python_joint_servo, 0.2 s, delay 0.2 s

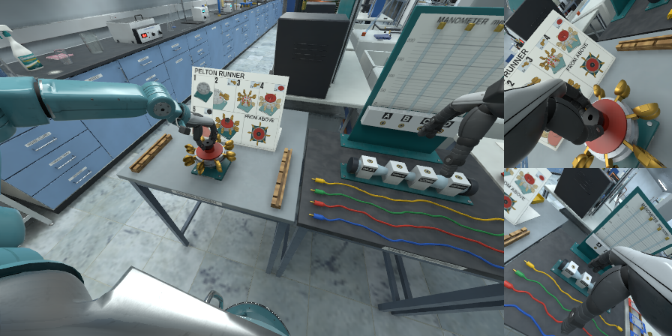R joints 105 53 -72 117 72 -92 60, 497 -221 1147, 0 0 -100, 100 0 0, 96, tips 15 -12 123, 21 106 124, 4 106 125. L joints 116 65 -123 101 80 -39 24, 544 343 968, 0 1 -100, -95 30 1, 28, tips 18 -25 124, 21 -70 126, 4 -67 125. Torso joints 311. Base. Camera 142 28 1365, 64 23 -74, 34 -94 0
right.servo_j([1.827, 0.930, -1.263, 2.036, 1.253, -1.604, 1.055])
right.gripper.move(0.096)
right.move_thumb(0.015, -0.012, 0.123)
right.move_index(0.021, 0.106, 0.124)
right.move_middle(0.004, 0.106, 0.125)
left.servo_j([2.027, 1.139, -2.152, 1.759, 1.392, -0.674, 0.415])
left.gripper.move(0.028)
left.move_thumb(0.018, -0.025, 0.124)
left.move_index(0.021, -0.070, 0.126)
left.move_middle(0.004, -0.067, 0.125)
torso.move(0.311)
base.move(0.000, 0.000, 0.000)

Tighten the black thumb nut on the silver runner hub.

right.servo_j([1.827, 0.933, -1.262, 2.038, 1.254, -1.603, 1.054])
left.servo_j([1.907, 1.126, -2.014, 1.579, 1.919, -0.720, -0.437])
left.gripper.move(0.013)
left.move_thumb(0.017, -0.055, 0.113)
left.move_index(0.020, -0.049, 0.119)
left.move_middle(0.005, -0.059, 0.122)
